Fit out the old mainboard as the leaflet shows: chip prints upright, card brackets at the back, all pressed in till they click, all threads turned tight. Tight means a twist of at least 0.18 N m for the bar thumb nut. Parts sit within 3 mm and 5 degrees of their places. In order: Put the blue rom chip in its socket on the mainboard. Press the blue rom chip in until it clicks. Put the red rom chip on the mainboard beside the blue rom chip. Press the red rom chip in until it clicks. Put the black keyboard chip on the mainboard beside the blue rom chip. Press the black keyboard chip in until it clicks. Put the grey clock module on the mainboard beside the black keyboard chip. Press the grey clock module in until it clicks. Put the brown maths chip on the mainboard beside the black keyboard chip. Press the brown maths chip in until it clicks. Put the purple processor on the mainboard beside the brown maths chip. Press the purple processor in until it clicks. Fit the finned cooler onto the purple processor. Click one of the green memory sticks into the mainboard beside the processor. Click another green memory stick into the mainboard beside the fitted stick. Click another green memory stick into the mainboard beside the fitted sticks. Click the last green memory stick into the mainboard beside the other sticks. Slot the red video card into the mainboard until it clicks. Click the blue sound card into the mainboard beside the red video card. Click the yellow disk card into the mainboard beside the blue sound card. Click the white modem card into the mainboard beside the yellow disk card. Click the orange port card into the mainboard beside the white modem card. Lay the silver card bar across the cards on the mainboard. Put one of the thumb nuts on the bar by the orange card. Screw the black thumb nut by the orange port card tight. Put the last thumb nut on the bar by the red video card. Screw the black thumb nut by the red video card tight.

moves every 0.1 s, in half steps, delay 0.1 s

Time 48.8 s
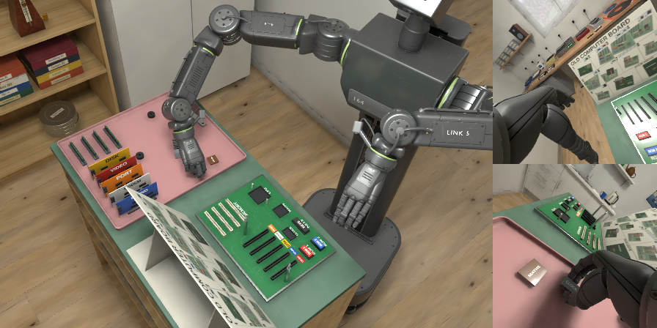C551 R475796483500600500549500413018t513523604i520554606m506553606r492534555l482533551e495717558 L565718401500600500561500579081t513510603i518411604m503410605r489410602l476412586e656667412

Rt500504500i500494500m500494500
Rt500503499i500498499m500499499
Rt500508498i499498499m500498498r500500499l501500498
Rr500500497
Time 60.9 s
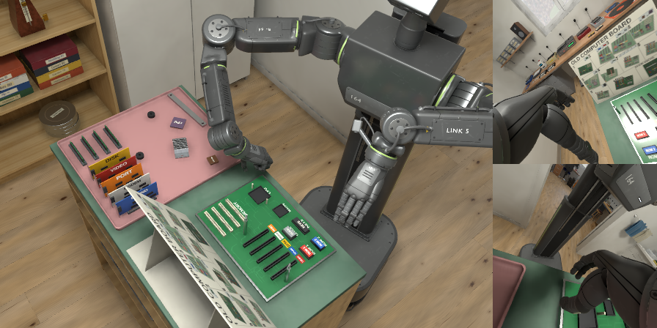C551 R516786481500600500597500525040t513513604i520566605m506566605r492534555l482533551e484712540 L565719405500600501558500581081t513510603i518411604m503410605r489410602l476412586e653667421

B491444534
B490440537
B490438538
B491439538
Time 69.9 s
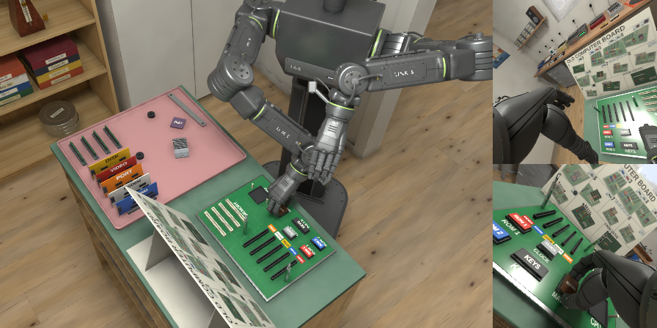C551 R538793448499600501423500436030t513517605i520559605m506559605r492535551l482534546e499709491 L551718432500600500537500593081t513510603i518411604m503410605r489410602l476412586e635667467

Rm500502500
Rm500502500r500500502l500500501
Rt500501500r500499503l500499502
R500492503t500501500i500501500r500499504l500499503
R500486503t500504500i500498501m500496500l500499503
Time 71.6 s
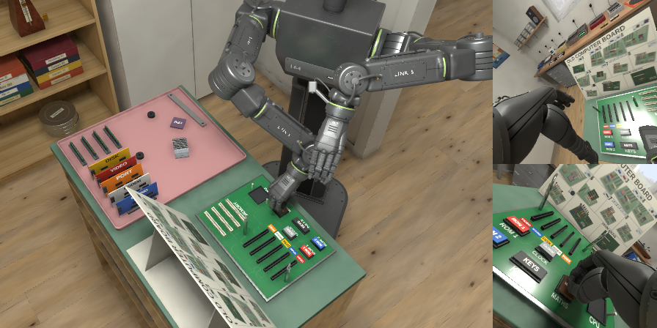C551 R538792448500600500421500438000t513537602i519546603m505546603r492534554l482533549e499708490 L551718432500600500537500593081t513510603i518411604m503410605r489410602l476412586e635667467

R500516503500500500500t499489503i502509503m500506502
Rt499487503i502509503m500506502
R500516503t499486503i502510503m500506502
Rt499485504i502512504m500506503
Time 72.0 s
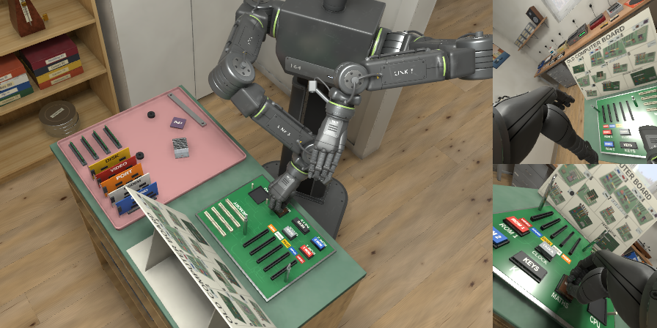C551 R538792448500600499421499439001t513534602i519546603m505549604r492534555l482533550e499708490 L551718432500600500537500593081t513510603i518411604m503410605r489410602l476412586e635667467

Rt499484504i502513504m501506503
Rt498483504i502514504m501506504
R498514501t498482503i503515503m501506503
R498506501t498481503i503515503m501507503
R497492503t498479503i503518503m501510503
R480474507t499475501i502523501m500516502e483470507
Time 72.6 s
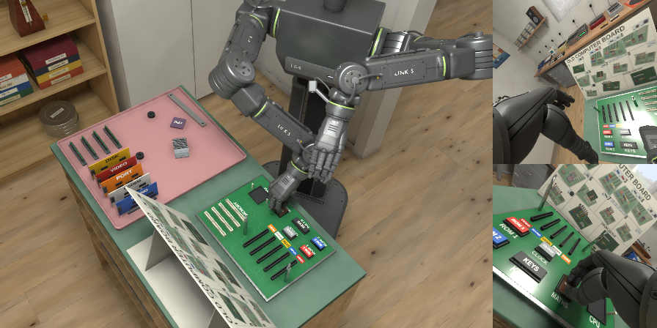C551 R538792448500600500421500438016t512523605i520551605m505552605r492534555l482533550e499708490 L551718432500600500537500593081t513510603i518411604m503410605r489410602l476412586e635667467

R452458512500496500500t500490499i502528499m500522501e469436516
R410458528500488500500t501495498i499514497m499518498e431420534
R374468541500478500500t501498499i498502499m500508498e390436554
R347482550500468500500i498496500m500500499
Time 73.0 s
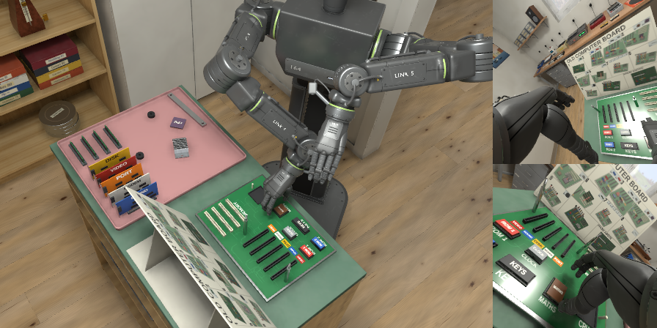C551 R530787450500600499423499436056t512507604i521577605m505574606r492534555l482533550e490698494 L551718432500600500537500593081t513510603i518411604m503410605r489410602l476412586e635667467

R335492552502460499500i499496501
R336498559503454500500e332498624
R340500569503450500500e322532659
R347500584500446500500e324562697
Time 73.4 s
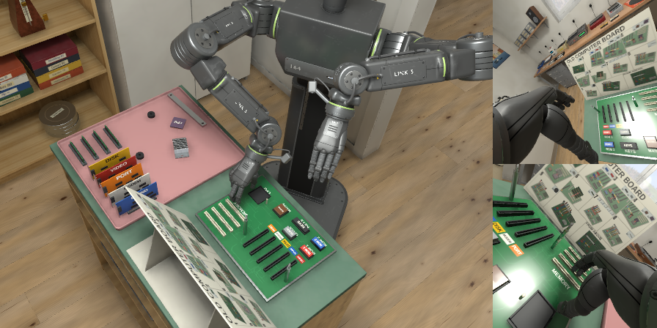C551 R505785457500600500439500421055t513506604i520573606m505573605r492534555l482533550e465696512 L551718432500600500537500593081t513510603i518411604m503410605r489410602l476412586e635667467

R355502598500444500500e346576725
R364502614500444500500e379578750
R374500626498444501500e419578763
R386500637498446501500e461568768
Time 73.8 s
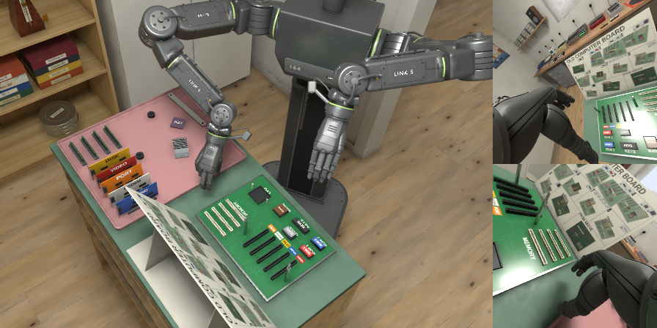C551 R483785471501600501465501406055t513505604i520573606m505573605r492533555l482533550e443708548 L551718432500600500537500593081t513510603i518411604m503410605r489410602l476412586e635667467

R398500645498450501500e497554758
R411498653498454501500
R422498654498458501500
R439498636498468501500
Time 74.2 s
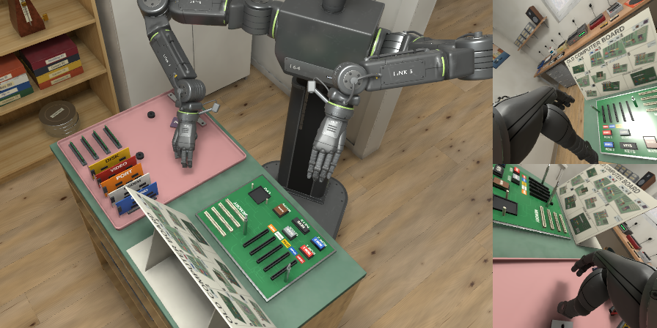C551 R466786494500600500492501400055t513505604i520573606m505573605r492533555l482533550e444715587 L551718432500600500537500593081t513510603i518411604m503410605r489410602l476412586e635667467

R453498610498476501500
R471498570500486500500
R485500537
hold
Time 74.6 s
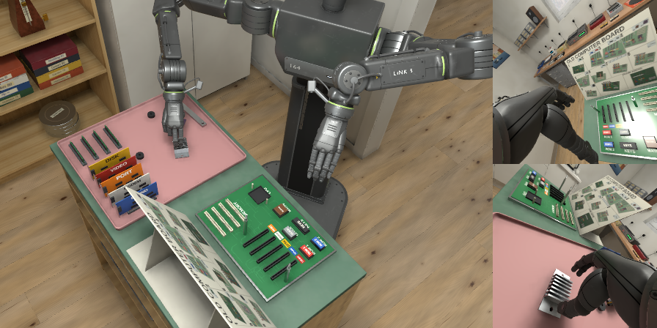C551 R459785510500600499505499400055t513505604i520573606m505573605r492533555l482533550e451716604 L551718432500600500537500593081t513510603i518411604m503410605r489410602l476412586e635667467

hold
hold
hold
hold
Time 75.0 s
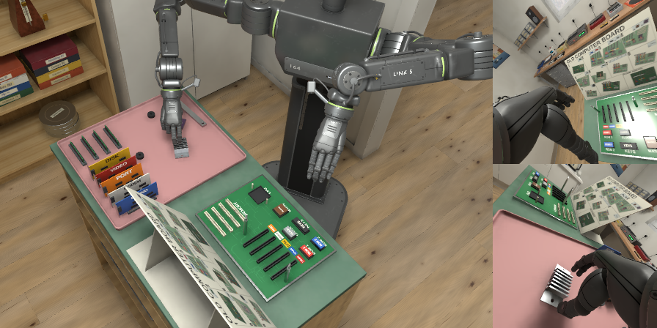C551 R458786511500600500505500400055t513505604i520573606m505573605r492533555l482533550e452716604 L551718432500600500537500593081t513510603i518411604m503410605r489410602l476412586e635667467

hold
hold
R504498502
hold
R504498502
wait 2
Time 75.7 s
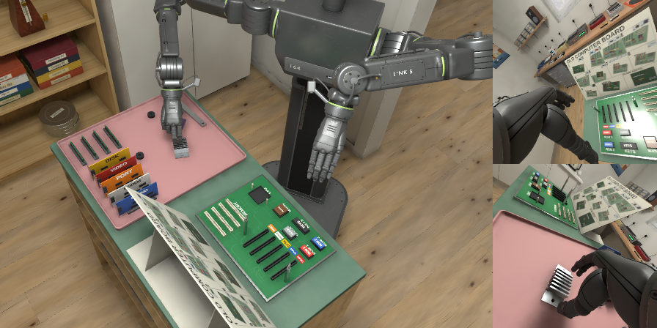C551 R459786511500600500505500400055t513505604i520573606m505573605r492533555l482533550e452716604 L551718432500600500537500593081t513510603i518411604m503410605r489410602l476412586e635667467

B501501495
B503505482
B505510464
B507514448
R504498499 B509516439
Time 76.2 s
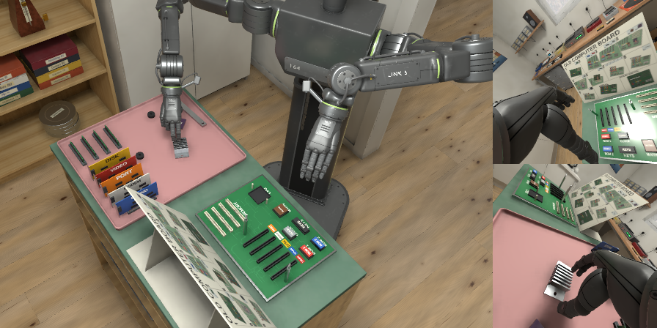C551 R457786517500600500498500400055t513505604i520573606m505573605r492533555l482533550e459716612 L544718432500600500544500590081t513510603i518411604m503410605r489410602l476412586e629667458

B510517438
B509515444
B506511456
B503506474
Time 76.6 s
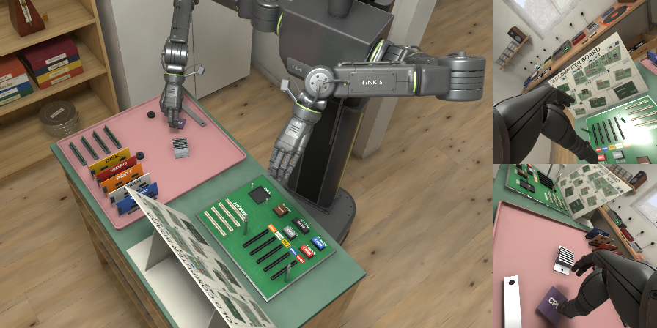C551 R456786531500600500481500402055t513505604i520573606m505573605r492533555l482533550e472716624 L527719432500600500558500581081t513510603i518411604m503410605r489410602l476412586e615667445

hold
hold
hold
hold
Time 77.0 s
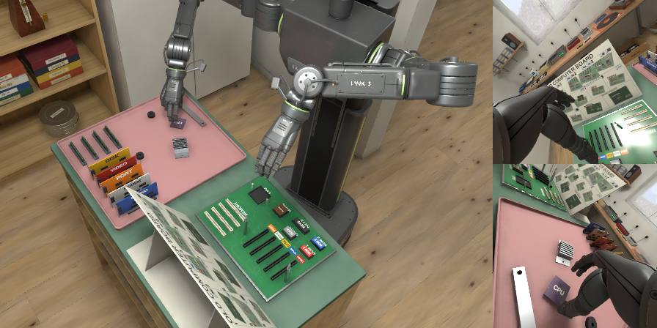C551 R456786534500600500479500402055t513505604i520573606m505573605r492533555l482533550e474716626 L524718433500600500561500579081t513510603i518411604m503410605r489410602l476412586e614667444

hold
R503522497
R505540496
R506542498
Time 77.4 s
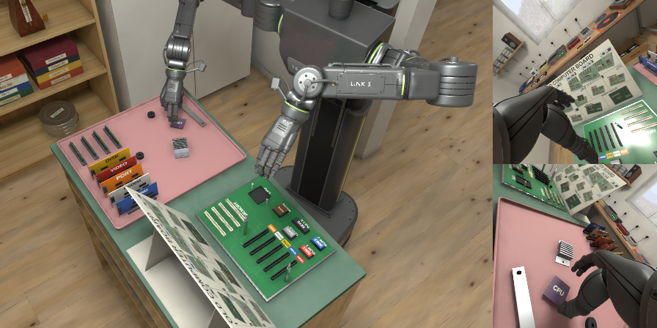C551 R456788533500600500479500402055t513505604i520573606m505573605r492533555l482533550e473716624 L524718433500600500561500579081t513510603i518411604m503410605r489410602l476412586e614667444

hold
R503510500
hold
hold
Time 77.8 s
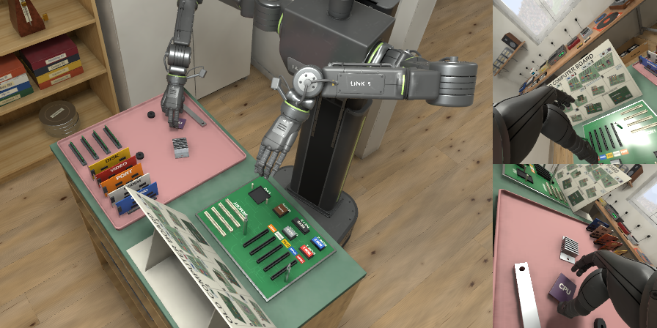C551 R456792533500600500479500402055t513505604i520573606m505573605r492533555l482533550e471716623 L524718433500600500561500579081t513510603i518411604m503410605r489410602l476412586e614667444

hold
R501508502
R501516502500498500500
R501522502
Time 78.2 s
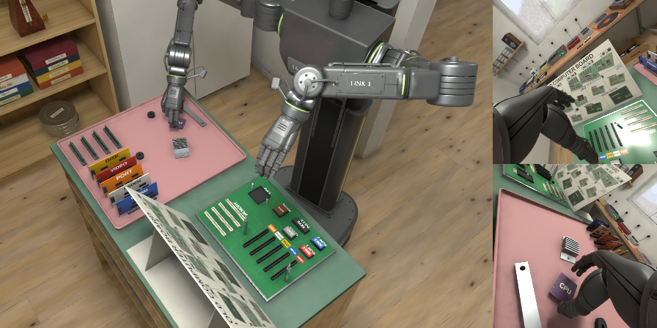C551 R456793533500600500479500402055t513505604i520573606m505573605r492533555l482533550e471716623 L524718433500600500561500579081t513510603i518411604m503410605r489410602l476412586e614667444

R501522502t500504500i500499500m500497500
R501520502t500506500i500496500m500495500
R503516500m500495500
Rt500505500i500496500m500495500
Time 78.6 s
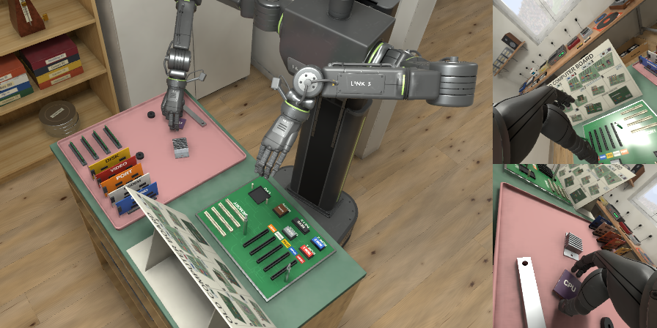C551 R456796533500600500480500402046t513510604i520570606m505568605r492533555l482533550e469716621 L524718433500600500561500579081t513510603i518411604m503410605r489410602l476412586e614667444

R503504500t500504500i500496500m500495500
Rt500504500i500495500m500495500
Rt500499500i500495500m500499500
Rt500501500i500499500
Rt500506499i500499499m500497499r500500499l501500499
